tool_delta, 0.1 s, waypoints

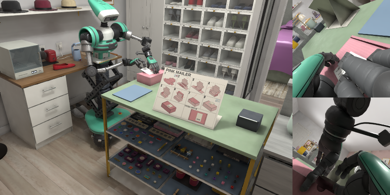R -8 635 1915, 65 48 -59, 35 -88 -32, 17, tips 15 29 124, 24 61 125, 7 62 126, -10 39 65, -21 39 59. L 63 673 1897, 9 99 -14, -45 17 88, 96, tips 15 23 117, 21 -116 118, 5 -117 119, -12 -117 116, -28 -112 97. Base. Camera 1594, 1 44 90, 100 -3 0

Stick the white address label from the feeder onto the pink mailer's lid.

R495461474518500500497t499503500i500500500m500500500r500501501l501500500 L499501504497500500500t500500500i500500500m500504502r500500500l499498498 B500500500
